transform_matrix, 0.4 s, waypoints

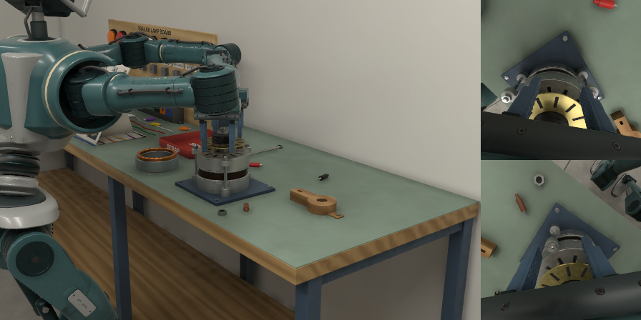R 364 -257 991, 0 -1 -100, -73 68 -1, 56. L 471 -145 988, 1 0 -100, 71 -71 1, 56. Base. Camera -466 -1493 1412, 56 77 -29, 81 -59 0
right matrix: -0.679 -0.734 0.001 0.364 -0.734 0.679 -0.008 -0.257 0.005 -0.006 -1.000 0.991; gripper: 0.056
left matrix: 0.708 0.706 0.009 0.471 0.706 -0.708 -0.001 -0.145 0.006 0.007 -1.000 0.988; gripper: 0.056
base: 0.000 0.000 0.000

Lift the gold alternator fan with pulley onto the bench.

right matrix: -0.684 -0.729 0.007 0.386 -0.729 0.684 -0.004 -0.230 -0.002 -0.008 -1.000 0.981
left matrix: 0.708 0.706 0.011 0.459 0.706 -0.708 -0.003 -0.155 0.005 0.010 -1.000 0.982
base: 0.000 0.000 -0.001
